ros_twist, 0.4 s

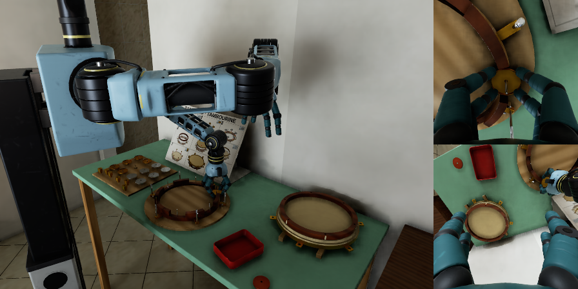R 522 -127 364, 0 0 -100, 0 100 0, 112, tips 19 -66 131, 19 66 131, -19 66 131, -19 -66 131. L 472 73 32, 0 -1 -100, 99 -17 0, 27, tips 19 21 131, 19 -22 131, -19 -20 131, -19 20 131. Base. Camera 8 -817 651, 43 82 -38, 89 -46 0

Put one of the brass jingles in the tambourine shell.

right_twist: {linear: {x: 0.000, y: 0.000, z: 0.000}, angular: {x: 0.00, y: 0.00, z: 0.00}}
right_gripper: {position: 0.112}
right_thumb: {thumb_x: 0.000, thumb_y: 0.000, thumb_z: 0.000}
right_index: {index_x: 0.000, index_y: 0.000, index_z: 0.000}
right_middle: {middle_x: 0.000, middle_y: 0.000, middle_z: 0.000}
right_ring: {ring_x: 0.000, ring_y: 0.000, ring_z: 0.000}
left_twist: {linear: {x: 0.000, y: 0.000, z: 0.000}, angular: {x: 0.00, y: 0.00, z: 0.00}}
left_gripper: {position: 0.036}
left_thumb: {thumb_x: 0.003, thumb_y: 0.040, thumb_z: 0.008}
left_index: {index_x: -0.005, index_y: -0.057, index_z: 0.016}
left_middle: {middle_x: -0.005, middle_y: -0.052, middle_z: 0.011}
left_ring: {ring_x: -0.005, ring_y: 0.053, ring_z: 0.013}
cmd_vel: {linear: {x: 0.000, y: 0.000}, angular: {z: 0.000}}
